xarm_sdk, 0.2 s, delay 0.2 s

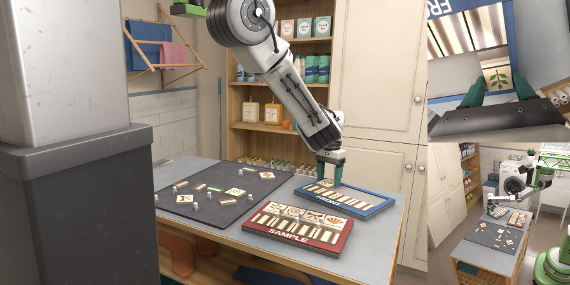R 907 -59 35, 0 -1 -100, 33 94 -1, 61. Base. Camera -271 -338 472, 80 55 -24, 56 -83 -2
arm.set_servo_cartesian([907.3, -59.1, 35.1, -179.7, 0.1, 160.9])
arm.set_gripper_position(553)
base.move(0.0, 0.0, 0.0)

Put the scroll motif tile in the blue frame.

arm.set_servo_cartesian([880.5, -29.3, 60.9, -179.7, 0.1, 173.6])
arm.set_gripper_position(607)
base.move(0.0, -0.2, 0.0)
